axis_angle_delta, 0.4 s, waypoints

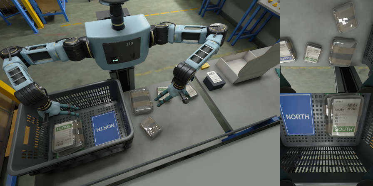R 330 -394 329, 0 0 -100, 1 -100 0, 112, tips 19 -88 118, 19 87 118, -19 89 117, -19 -88 118. L 402 192 344, -1 0 -100, 0 -100 0, 112, tips 18 88 117, 19 -89 117, -19 -88 118, -19 89 117. Base. Camera 688 -92 966, -51 17 -84, 29 96 2

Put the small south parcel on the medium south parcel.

right position: 0.0 -0.1 0.0; rotation: -0.15 -0.15 -0.98 0.1; thumb: 0.0 0.0 0.0; index: 0.0 0.2 -0.1; middle: 0.0 0.0 0.0; ring: 0.0 -0.1 0.0
left position: 0.0 -0.1 0.0; thumb: 0.0 0.0 0.0; index: 0.0 0.0 0.0; middle: 0.0 -0.1 -0.1; ring: 0.0 0.0 0.0
base: -2.1 10.7 0.2
